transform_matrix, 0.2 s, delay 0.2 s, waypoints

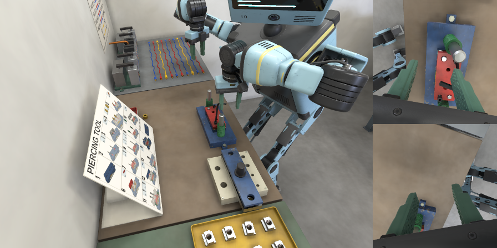R 316 -265 216, 0 1 -100, -99 -16 0, 50. L 412 84 160, 1 0 -100, 86 -50 1, 50. Camera 885 596 681, -36 -66 -66, -85 53 -7
right matrix: 0.162 -0.987 0.001 0.316 -0.987 -0.162 0.007 -0.265 -0.007 -0.002 -1.000 0.216; gripper: 0.050
left matrix: 0.502 0.865 0.009 0.412 0.865 -0.502 0.000 0.084 0.004 0.008 -1.000 0.160; gripper: 0.050

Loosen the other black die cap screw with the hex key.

right matrix: 0.163 -0.987 0.001 0.316 -0.987 -0.163 0.007 -0.265 -0.007 -0.002 -1.000 0.215
left matrix: 0.506 0.863 0.012 0.426 0.863 -0.506 0.000 0.052 0.006 0.010 -1.000 0.160
